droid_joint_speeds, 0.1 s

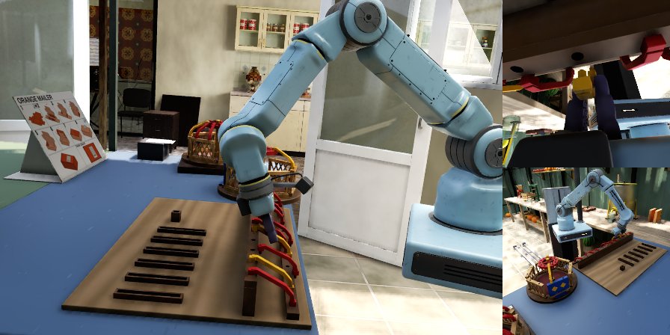R joints -31 49 10 95 -19 67 2, 428 314 85, -35 -13 -93, 34 -94 1, 9. Torso joints 573. Base. Camera 188 1093 393, 35 -91 -21, -93 -37 7

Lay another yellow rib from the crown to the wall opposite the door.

[0.28, -0.32, -0.03, 0.21, -0.12, 0.17, -0.34, 1.00, -0.001, 0.000, 0.000, 0.00]
